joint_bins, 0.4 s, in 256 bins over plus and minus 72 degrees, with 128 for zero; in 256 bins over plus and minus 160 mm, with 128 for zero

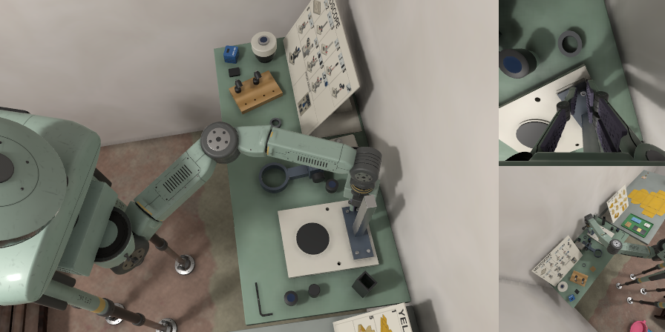R joints -60 102 99 66 71 84 -88, 805 274 49, 5 -8 -100, 99 -11 6, 16. Torso joints 599. Base. Camera 708 -187 1295, -18 39 -90, 97 21 -10

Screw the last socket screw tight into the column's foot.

129 129 130 128 126 127 71 34 128 128 128 128
